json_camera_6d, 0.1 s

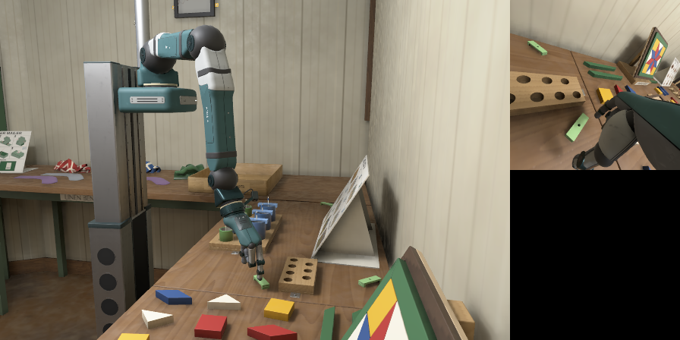R -8 246 985, 6 96 29, 43 23 -87, 50, tips 15 3 124, 15 91 125, 6 43 74. Base. Camera 456, 0 -99 -17
{"arm": {"position": [-0.008, 0.246, 0.985], "rotation": [0.900, -0.179, 0.398, 0.432, 0.234, -0.871], "gripper": 0.050, "thumb": [0.015, 0.003, 0.124], "index": [0.015, 0.091, 0.125], "middle": [0.006, 0.043, 0.074]}, "base": [0.000, 0.000, 0.000]}

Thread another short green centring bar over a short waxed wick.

{"arm": {"position": [-0.005, 0.246, 0.983], "rotation": [0.915, -0.216, 0.340, 0.380, 0.186, -0.906], "gripper": 0.050, "thumb": [0.015, 0.003, 0.124], "index": [0.015, 0.092, 0.125], "middle": [0.006, 0.043, 0.073]}, "base": [0.000, 0.000, 0.000]}
